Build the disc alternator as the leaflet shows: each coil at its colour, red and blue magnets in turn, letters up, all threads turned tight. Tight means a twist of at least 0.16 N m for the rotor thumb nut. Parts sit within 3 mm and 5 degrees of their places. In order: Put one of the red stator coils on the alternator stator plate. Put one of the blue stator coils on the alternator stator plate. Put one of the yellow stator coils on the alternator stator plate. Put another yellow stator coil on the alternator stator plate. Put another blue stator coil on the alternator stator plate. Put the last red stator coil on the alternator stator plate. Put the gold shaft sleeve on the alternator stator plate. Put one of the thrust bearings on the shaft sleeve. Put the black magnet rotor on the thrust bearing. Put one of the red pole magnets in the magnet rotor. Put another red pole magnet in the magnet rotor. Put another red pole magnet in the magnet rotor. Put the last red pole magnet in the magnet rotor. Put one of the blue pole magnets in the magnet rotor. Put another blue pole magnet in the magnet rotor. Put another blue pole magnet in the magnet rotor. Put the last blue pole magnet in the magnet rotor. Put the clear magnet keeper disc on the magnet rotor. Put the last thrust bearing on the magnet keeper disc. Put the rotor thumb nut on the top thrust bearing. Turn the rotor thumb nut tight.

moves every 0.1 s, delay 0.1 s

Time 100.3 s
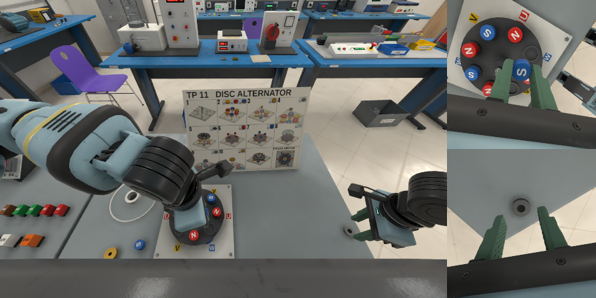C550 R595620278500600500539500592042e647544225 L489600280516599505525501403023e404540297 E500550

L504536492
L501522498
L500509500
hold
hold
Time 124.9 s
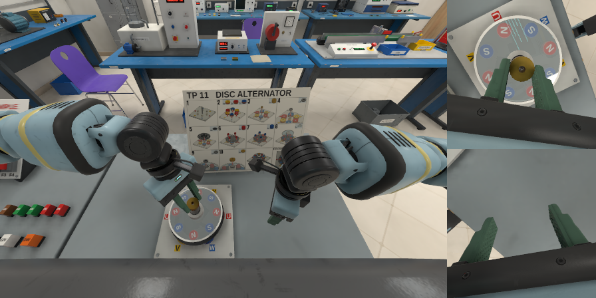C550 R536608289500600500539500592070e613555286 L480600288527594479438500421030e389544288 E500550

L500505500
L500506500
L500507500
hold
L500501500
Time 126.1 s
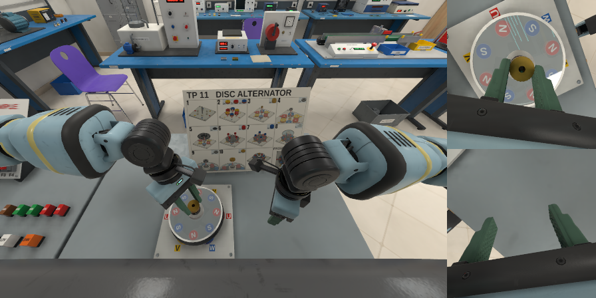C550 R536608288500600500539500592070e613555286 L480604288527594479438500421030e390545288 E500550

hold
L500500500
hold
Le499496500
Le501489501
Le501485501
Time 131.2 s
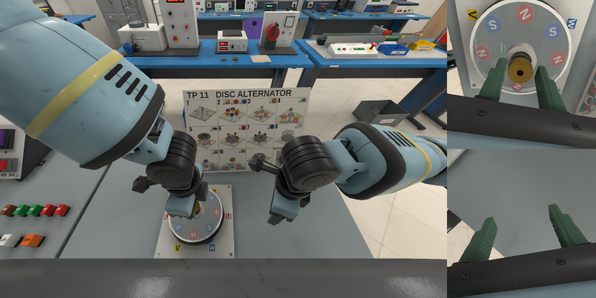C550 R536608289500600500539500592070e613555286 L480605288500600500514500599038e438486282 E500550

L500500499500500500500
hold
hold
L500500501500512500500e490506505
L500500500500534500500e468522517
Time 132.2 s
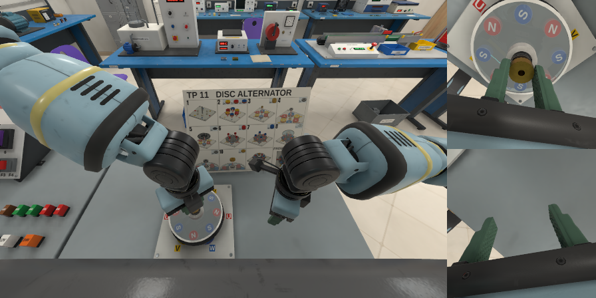C550 R536607288500600500539500592070e613555286 L481605288500600500589500545030e419504291 E500550

L500500500500555500500
L499500500500555500500e496508502
L499500500500555500500
L499500500500555500500e497505501
L499500500500555500500
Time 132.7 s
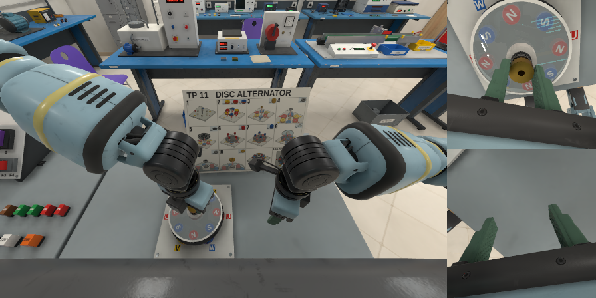C550 R536608289500600500539500592070e613555286 L480605288500600500585500447030e415509293 E500550

L499500500500555501500
L499500500500555501500e499503501
L499500500500555500500
L499500501500555500500
L499500501500555501500e499503501
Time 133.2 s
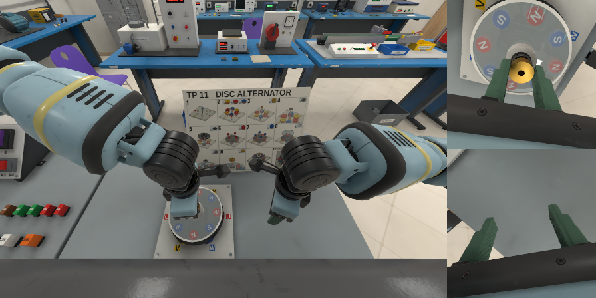C550 R536608288500600500539500592070e613555286 L480605288500600500497500400030e413512294 E500550

L499500501500555500500
L499500501500555500500e498502500
L499500501500555501500
L499500501500555500500
L499500501500554500500e497504501
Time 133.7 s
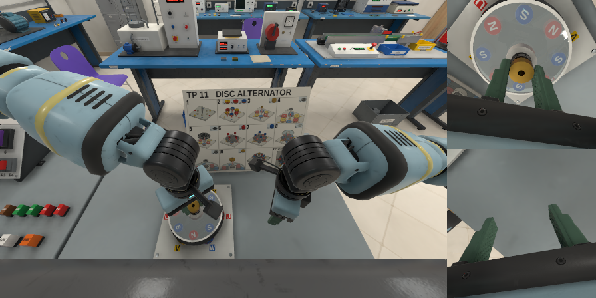C550 R536607288500600500539500592070e613555286 L480605288500600500413500451030e412514294 E500550

L499500501501555500500
L499500501501555500500e500501500
L499500501500555500500
L499500501500555500500e499502500
L499500501501555500500
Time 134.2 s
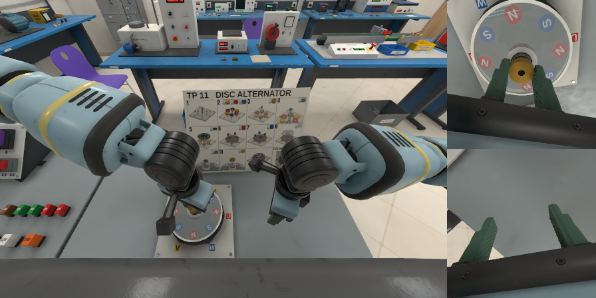C550 R536608289500600500539500592070e613555286 L480605288500600500413500550030e411517295 E500550

L500500501500555500500e500501500
L500500501500543500500
L500499501500521500500
hold
hold
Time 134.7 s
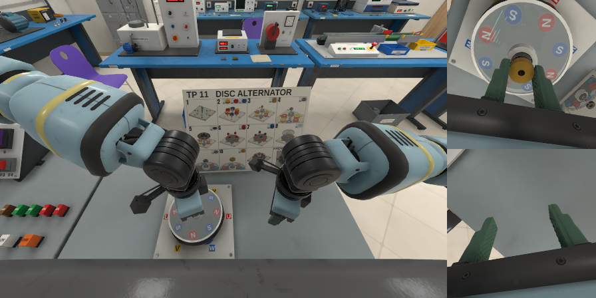C550 R536607288500600500539500592070e613554286 L480604287500600500466500594030e410518295 E500550

L500499501500499500510
L500499501500499500509
L500500500
L500500499500500500500
L500500499500497500500
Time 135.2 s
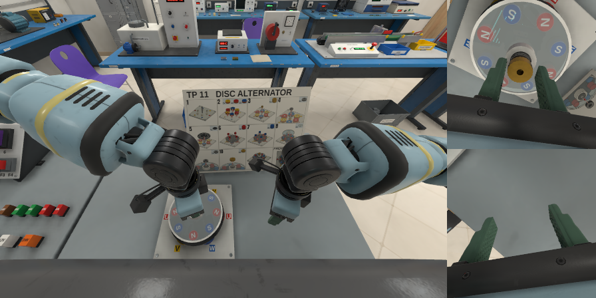C550 R536607288500600500539500592070e613554286 L480604288500600500466500594039e410517295 E500550

L500500500500478500500
L500500500500459500500e500498500
L500500500500450500500
L501500500500448500500e504494499
L500501499500448500500
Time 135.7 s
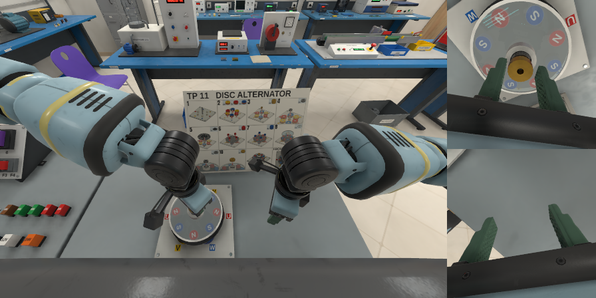C550 R536608289500600500539500592070e613555286 L480606288500600500418500558039e410518295 E500550

L500499500501448500500
L500499501501448500500e503495499
L500501500500448500500
L500500500500448500500
L500500500500448500500e503495499
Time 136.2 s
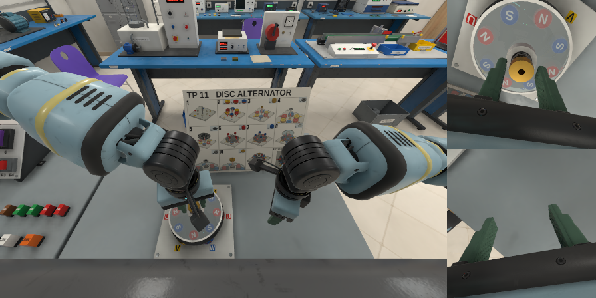C550 R536608288500600500539500592070e613555286 L480605288500600500407500464039e412515295 E500550

L500500500500448500500
L500500500500448500500
L500500500500448500500e503495499
L500500500500448500500
L500500500500449500500
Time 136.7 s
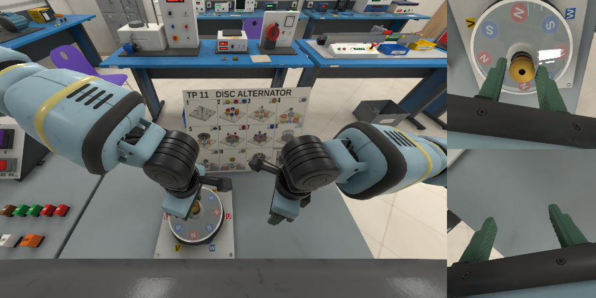C550 R536607288500600500539500592070e613555286 L480605288500600500478500402039e413513294 E500550

L500500500500449500500e502495499
L500500500500448500500
L500500500500447500500e503495499
L500500500500448500500e504492498
L500500500500448500500
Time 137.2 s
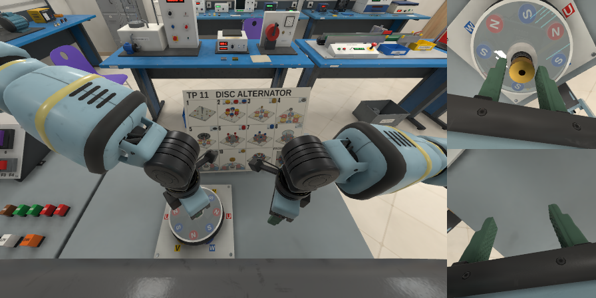C550 R536608289500600500539500592070e613555286 L480605288500600500569500427039e414511294 E500550

L500500500500448499500
L500500500500448499500e502494498
L499500500500448500500
L500499500500449500500
L500500500500448500500e504494498
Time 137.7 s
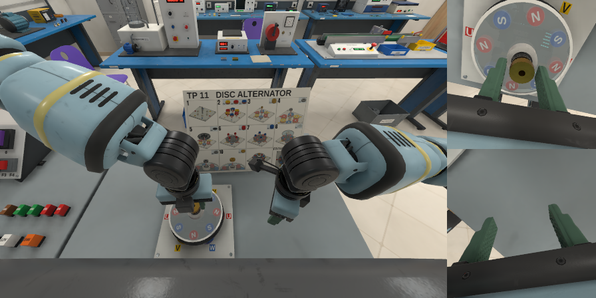C550 R536608289500600500539500592070e613555286 L480605288500600500599500516039e416508293 E500550

L500500500500448500500
L500500500500448500500e507491497
L500500500500452500500
L500500500500470500500
L500501500500489500500
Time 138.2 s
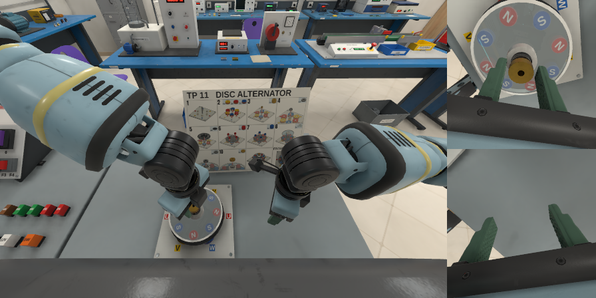C550 R536608289500600500539500592070e613555286 L480605288500600500547500588039e419504292 E500550

L500501500
hold
L500500500500501500482
hold
hold
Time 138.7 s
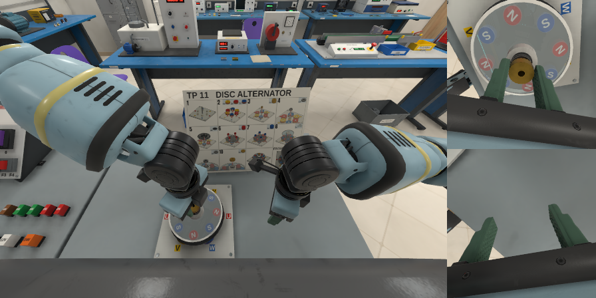C550 R536608289500600500539500592070e613555286 L480605288500600500544500590031e419504292 E500550

hold
L500500500500503500500
L500500500500523500500
L500500500500544500500e496506502
L500500500500553500500
L500500500500554500500e496506502
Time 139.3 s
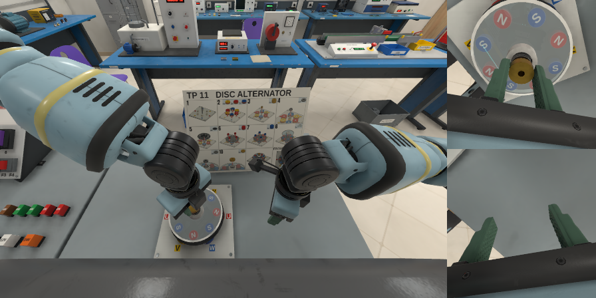C550 R536608289500600500539500592070e613555286 L480605288500600500571500570031e418505292 E500550

L500500500500555500500
L500500500500555500500e496507502
L500500500500555500500
L499500500500555500500e496505501
L499500500500555500500
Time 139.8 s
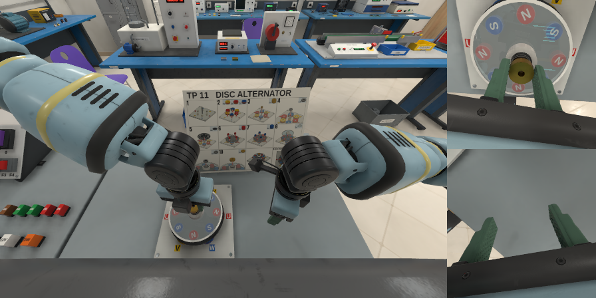C550 R536608289500600500539500592070e613555286 L480606288500600500597500475031e415509293 E500550

L499500500500555500500e497506501
L499500500500555500500
L499500500500555500500e496505501
L499500500500555500500
L498500500500555501500e498504501
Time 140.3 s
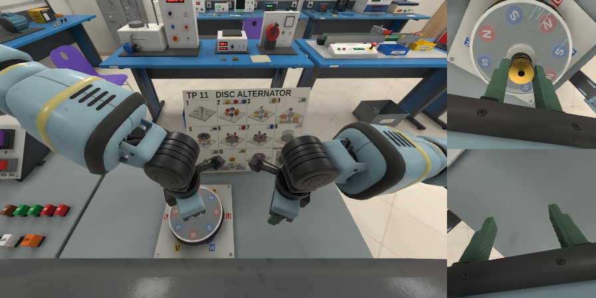C550 R536608289500600500539500592070e613555286 L481606288500600500528500404031e414512294 E500550

L498500501500555501500
L498500501500555501500e499501500
L498499501500555500500
L498499501500555501500
L499499501500555501500e499503501
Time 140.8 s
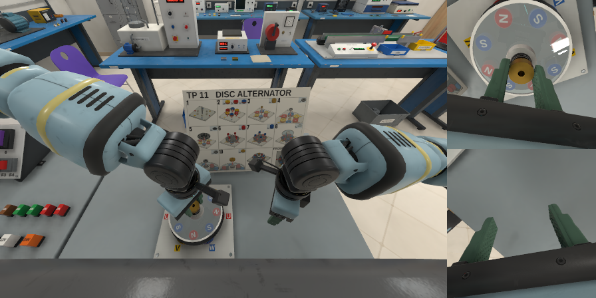C550 R536608288500600500539500592070e613555286 L481605288501600500432500427031e412514295 E500550

L499499501500555500500
L499499502500555500500e499502500
L499499502501554500500
L499499502501554500500e498502500
L499499502500555500500
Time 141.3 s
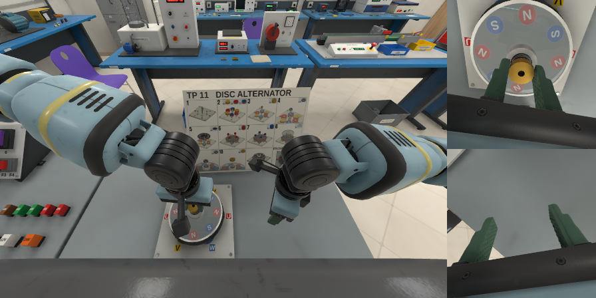C550 R536608289500600500539500592070e613555286 L480606288500600500402500521031e411517295 E500550

L500499501500555500500e499500500
L500499501501555500500
L500499501500555500500
L500499501500551500500e499501500
L500499501500532500500
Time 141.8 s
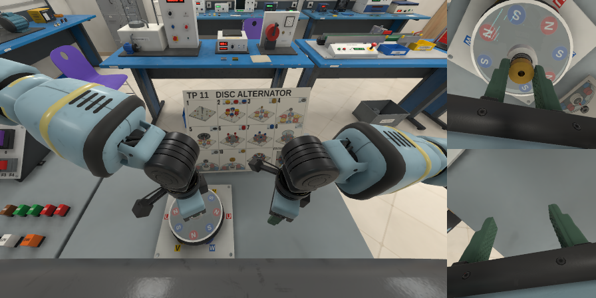C550 R536608289500600500539500592070e613555286 L480606288500600500468500595031e410519295 E500550

L500499501500512500500
hold
hold
L500499501500500500510
L500499501500500500508
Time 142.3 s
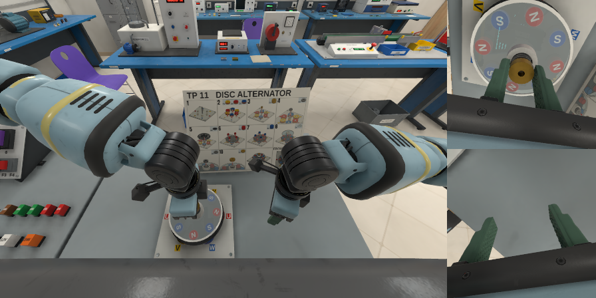C550 R536608289500600500539500592070e613555286 L480606288500600500496500600031e410519295 E500550

hold
hold
L500500499500496500500
L500500499500477500500
L500500500500456500500e502496499
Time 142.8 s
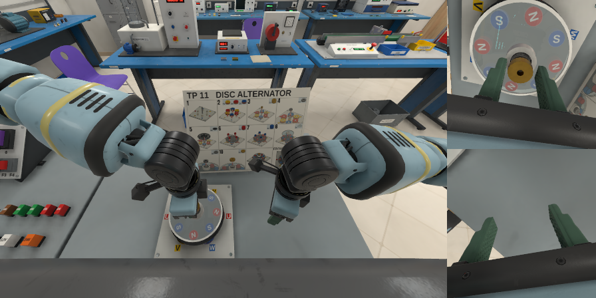C550 R536608289500600500539500592070e613555286 L480606288500600500494500600039e410519295 E500550

L500500500500447500500
L501500500501445500500
L500500500501445500500e501498500
L500500500500446500500e503495499
L500500500500446500500
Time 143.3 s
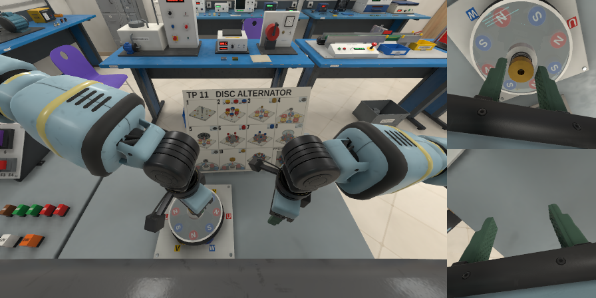C550 R536608288500600500539500592070e613555286 L480605288500600500416500554039e411517295 E500550

L500500500500445500500
L500499501500445500500e501495499
L500500500500445500500
L500500500500445500500e503495499
L500501499500445500500
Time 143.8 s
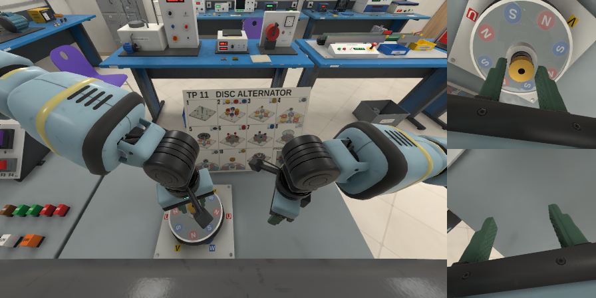C550 R536607288500600500539500592070e613555286 L480605288500600500410500456039e412515295 E500550

L500500500500445500500e503495499
L500500500500445500500
L500500500500445500500
L500500500500445500500e503495499
L500500500500445500500
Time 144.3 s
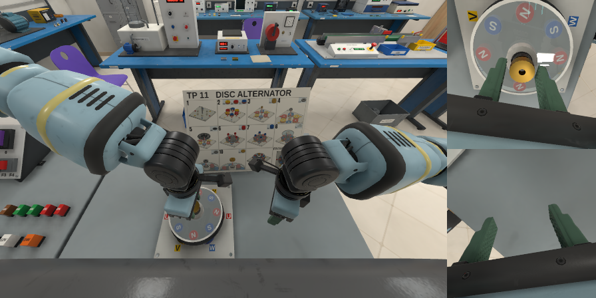C550 R536608289500600500539500592070e613555286 L480605288500600500492500400039e413513294 E500550

L500500500500445500500e505493498
L500500500500445500500
L500499500500445500500
L500500500500446500500e503495499
L500500500500446500500
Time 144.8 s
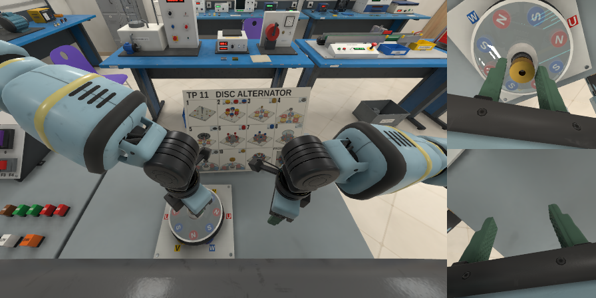C550 R536608288500600500539500592070e613555286 L480605288500600500582500442039e415510293 E500550

L500500500500445500500e504493498
L500500500500445500500
L500500500500445500500e504493498
L500500500500445500500
L500500500500445500500e505491497
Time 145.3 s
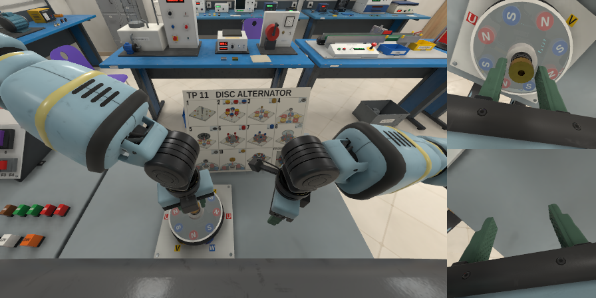C550 R536608289500600500539500592070e613555286 L480605288500600500591500540039e417507293 E500550

L500500500501449500500
L500500500501468500500
L500500500500489500500
L500501500
hold
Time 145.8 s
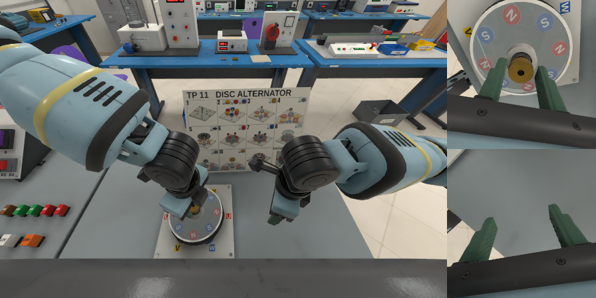C550 R536608288500600500539500592070e613555286 L480605288500600500544500590039e419504292 E500550

hold
L500500500500500500482
hold
hold
hold
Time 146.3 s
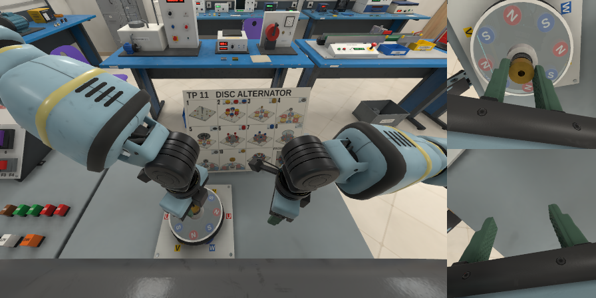C550 R536608289500600500539500592070e613555286 L480606288499600500544500590031e419504292 E500550

L500500501500504499500
L500500501500523499500
L500500501500544500500e496505502
L500500500500553500500
L500500500500555500500e495506502
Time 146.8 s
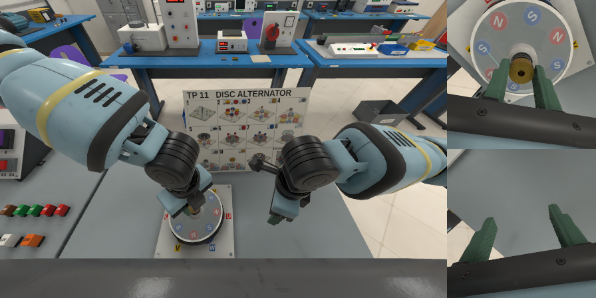C550 R536608289500600500539500592070e613555286 L480606288500600500578500562031e418506292 E500550

L500500500500555500500
L500500500500555500500e497504501
L500500500500555500500
L499500500500555500500
L499500500500555500500e496505501
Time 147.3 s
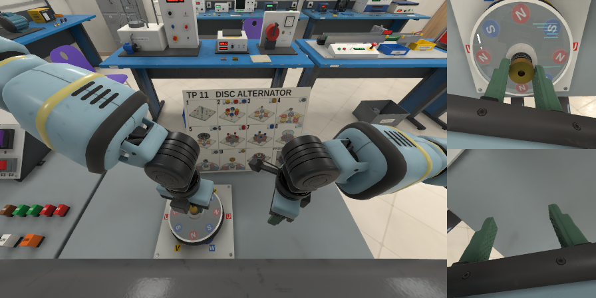C550 R536608288500600500539500592070e613555286 L480606288500600500594500465031e416509293 E500550

L499500500500555500500
L499500500500555500500
L499499500500555500500e496505501
L499499500500555500500
L499499500500555500500e498502500
